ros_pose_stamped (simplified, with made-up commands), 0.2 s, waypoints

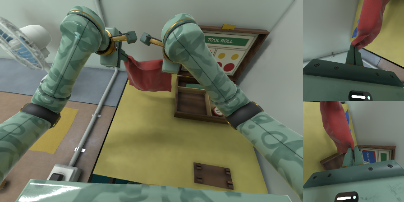R 550 -37 1042, 67 5 -74, 74 -10 66, 8. L 565 132 1044, 64 -18 -75, -75 5 -65, 2. Base. Head 3 54. Camera 152 4 1329, 58 3 -81, 5 -100 0
right_pose: {position: {x: 0.5502, y: -0.0372, z: 1.0422}, orientation: {x: 0.686, y: 0.633, z: 0.282, w: 0.222}}
right_gripper: {position: 0.0080}
left_pose: {position: {x: 0.5646, y: 0.1320, z: 1.0440}, orientation: {x: -0.620, y: 0.700, z: -0.299, w: 0.189}}
left_gripper: {position: 0.0018}
base: {forward: 0.0000, left: 0.0000, turn_left: 0.000}
head: {pan: 0.051, tilt: 0.949}

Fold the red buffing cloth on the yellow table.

right_pose: {position: {x: 0.5510, y: -0.0391, z: 1.0426}, orientation: {x: 0.687, y: 0.632, z: 0.282, w: 0.222}}
right_gripper: {position: 0.0071}
left_pose: {position: {x: 0.5657, y: 0.1331, z: 1.0434}, orientation: {x: -0.620, y: 0.700, z: -0.300, w: 0.189}}
left_gripper: {position: 0.0004}
base: {forward: 0.0001, left: 0.0000, turn_left: 0.000}
head: {pan: 0.053, tilt: 0.949}
